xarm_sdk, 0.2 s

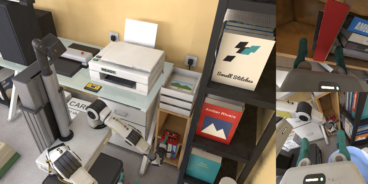R 402 -88 608, -1 98 -20, 100 -1 -8, 72. L 454 427 345, 1 100 2, -1 2 -100, 72. Camera 677 -626 1694, -30 70 -64, 92 40 1
right.set_servo_cartesian([402.0, -88.4, 607.7, -158.4, -77.8, 68.3])
right.set_gripper_position(850)
left.set_servo_cartesian([454.0, 426.5, 345.5, -88.6, 0.6, -0.7])
left.set_gripper_position(849)

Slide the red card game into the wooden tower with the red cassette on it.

right.set_servo_cartesian([401.9, -88.6, 607.7, -158.7, -77.8, 68.6])
left.set_servo_cartesian([454.8, 412.4, 348.8, -88.9, 0.5, -0.7])
left.set_gripper_position(850)
